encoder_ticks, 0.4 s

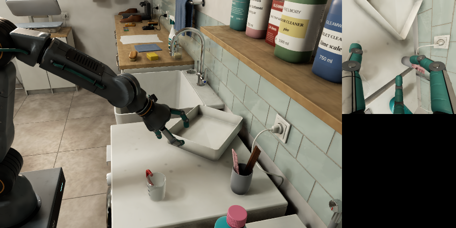R joints 1 11 113 20 17 11, 621 16 189, 67 9 -74, 61 -63 48, 93, tips 0 -92 143, 31 18 147, -31 18 147. Torso joints 429. Camera 451 -663 675, 18 84 -51, 98 -20 0
2060,2176,3335,2272,2238,2176,93,0,-92,143,31,18,147,-31,18,147,429

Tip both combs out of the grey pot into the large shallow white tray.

2038,2277,3392,2476,1852,2558,93,0,-92,143,31,18,147,-31,18,147,429
